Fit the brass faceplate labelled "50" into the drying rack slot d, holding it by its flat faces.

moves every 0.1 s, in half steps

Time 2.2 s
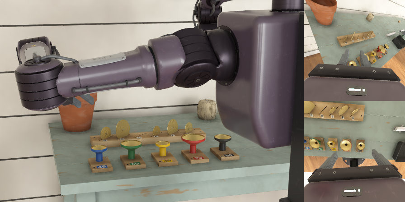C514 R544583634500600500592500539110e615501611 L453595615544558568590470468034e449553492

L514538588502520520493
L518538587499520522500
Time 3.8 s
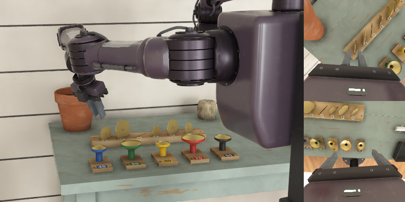C514 R544583634500600500592500539110e615501611 L459613648527590535580500439020e465547554

L505504496
L508518491
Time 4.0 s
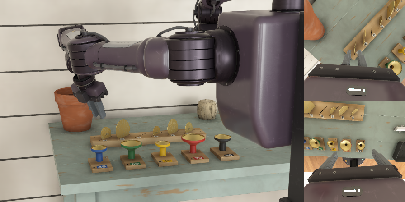C514 R545583634500600500592500539110e615501611 L460614648527590535580500439020e465548554

L511534490498500501500
L514548498
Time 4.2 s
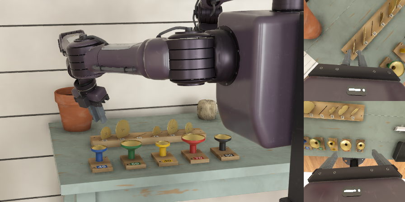C514 R544583634500600500592500539110e615501611 L461619648527590534579500439020e464550553

L518554509
L516548511
